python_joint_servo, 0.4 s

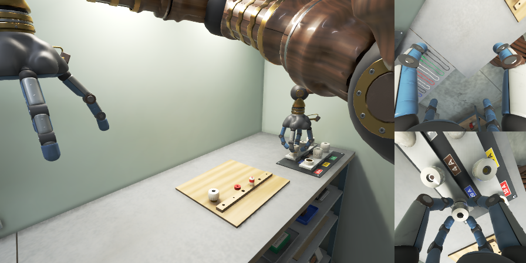R joints 82 99 -113 109 91 -66 -75, 541 -555 76, 0 0 -100, -18 98 0, 53, tips 0 -36 179, 36 0 179, 0 36 179, -36 0 179. L joints -31 108 78 108 -111 -95 10, 578 453 391, 0 0 -100, 0 -100 0, 195, tips 0 110 179, 110 0 179, 0 -110 179, -110 0 179. Torso joints 319. Base. Camera 95 468 501, 74 -61 -30, -65 -76 -5
right.servo_j([1.433, 1.731, -1.968, 1.910, 1.591, -1.145, -1.307])
right.gripper.move(0.053)
right.move_thumb(0.000, -0.036, 0.179)
right.move_index(0.036, 0.000, 0.179)
right.move_middle(0.000, 0.036, 0.179)
right.move_ring(-0.036, 0.000, 0.179)
left.servo_j([-0.541, 1.893, 1.368, 1.886, -1.939, -1.655, 0.177])
left.gripper.move(0.195)
left.move_thumb(0.000, 0.110, 0.179)
left.move_index(0.110, 0.000, 0.179)
left.move_middle(0.000, -0.110, 0.179)
left.move_ring(-0.110, 0.000, 0.179)
torso.move(0.319)
base.move(0.000, 0.000, 0.000)

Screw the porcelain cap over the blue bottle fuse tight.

right.servo_j([1.434, 1.724, -1.963, 1.906, 1.590, -1.153, -2.073])
right.gripper.move(0.038)
right.move_thumb(0.000, -0.028, 0.179)
right.move_index(0.027, 0.000, 0.179)
right.move_middle(0.000, 0.027, 0.179)
right.move_ring(-0.030, 0.000, 0.179)
